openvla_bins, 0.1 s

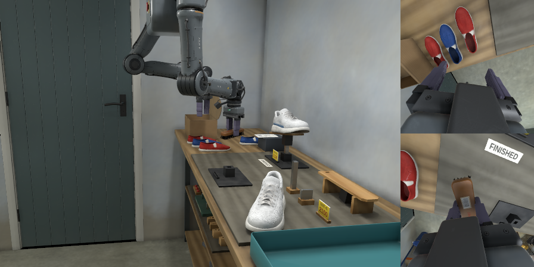R 153 -5 1590, -2 98 21, 61 18 -77, 35. L 15 -109 1791, -2 98 21, -35 19 -92, 94. Base. Camera 463, 2 -98 -21

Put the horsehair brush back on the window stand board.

128 128 128 128 128 128 69 128 128 128 128 128 128 255 128 134 131
